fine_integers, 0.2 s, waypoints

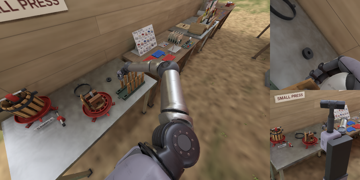R 616 -315 145, -1 0 -100, 99 13 -1, 9, tips 13 28 104, 20 50 105, 5 50 105, -8 34 55. Base. Head -40 52. Camera 109 -51 711, 47 -39 -79, -64 -77 0
61616,-31550,14496,-20661,-23618,73,898,1299,2798,10425,2009,4953,10535,531,4959,10517,-809,3404,5539,0,0,0,-6971,9089

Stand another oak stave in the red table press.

61602,-31557,14514,-20682,-23604,-65,88,1299,3198,10425,2009,4453,10535,531,4459,10517,-811,3402,5495,13,49,1,-6855,9111
